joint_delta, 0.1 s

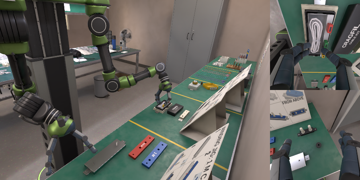R joints 16 -23 140 43 -73 75, 469 -253 151, 74 -19 -65, -26 -97 0, 126, tips 0 -75 146, 12 74 147, -12 74 147. L joints 48 5 108 38 -91 143, 424 462 48, 2 -23 -97, 100 -4 3, 29, tips 0 25 145, 12 -20 147, -12 -22 146. Torso joints 591. Base. Camera 853 -443 596, -54 73 -43, 79 61 5

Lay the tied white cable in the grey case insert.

Rt500500500i500500500m500500500 L499514526501469525507t500505500i500493500m500496500 B500500500
